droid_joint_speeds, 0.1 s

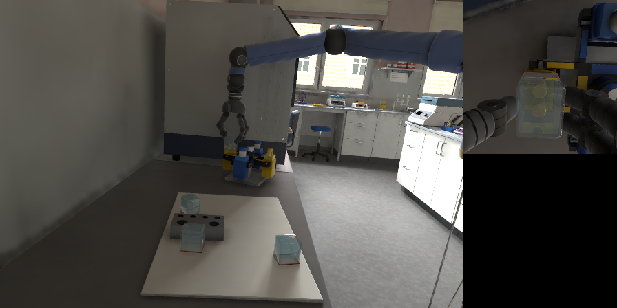R joints 105 55 -123 67 -73 15 -49, 844 -690 184, 1 0 -100, -88 48 -1, 40, tips 0 -32 176, 15 31 178, -15 31 178. Torso joints 821. Base. Camera 934 781 463, -6 -97 -24, -100 5 7

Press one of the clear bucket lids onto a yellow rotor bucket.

[0.00, -0.01, 0.00, -0.01, 0.00, 0.00, 0.00, 0.83, 0.000, 0.000, 0.000, 0.000, 0.000, 0.000, 0.000, 0.000, 0.000, -0.001, 0.000, 0.000, 0.00]
